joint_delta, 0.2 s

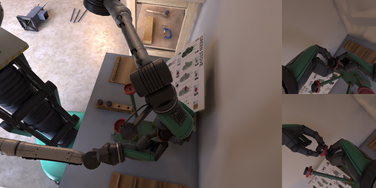R joints 34 -8 -31 45 120 -19 -10, 605 160 345, 13 99 5, 97 -12 -20, 0, tips 17 46 122, 24 53 125, 6 46 121, -10 43 56, -22 42 51. L joints 73 26 -70 68 51 -78 40, 616 145 398, -19 7 -98, -98 -4 18, 31, tips 14 -24 125, 24 -70 126, 7 -69 125, -10 -40 62, -22 -40 56. Torso joints 450. Base. Camera 633 -29 883, -26 42 -87, 84 55 2

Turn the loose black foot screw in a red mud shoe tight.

R496510500508500499504500t505536477i494477488m498490493r500500500l500500500 L520421470435405379745499t501500500i500500500m500500500r500500501l501500504 B500500500
